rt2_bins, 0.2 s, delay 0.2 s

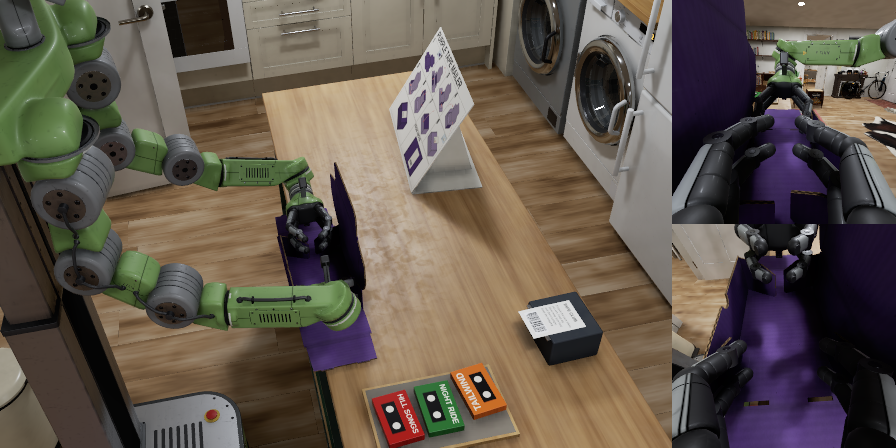R 494 -74 909, 1 77 -64, 100 -1 0, 80, tips 18 -49 147, 18 47 147, -18 48 147, -18 -46 147. L 491 48 956, 1 -100 -6, -100 -1 0, 22, tips 19 19 146, 18 -19 147, -18 -17 146, -18 18 147. Base. Camera 366 -1218 2112, 11 75 -66, 98 -19 -5

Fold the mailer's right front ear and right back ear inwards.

0 127 128 128 128 128 128 87 128 128 128 128 129 128 128 128 128 128 127 127 128 128 128 128 128 128 210 128 128 128 128 128 128 128 127 128 128 128 128 128 128 128
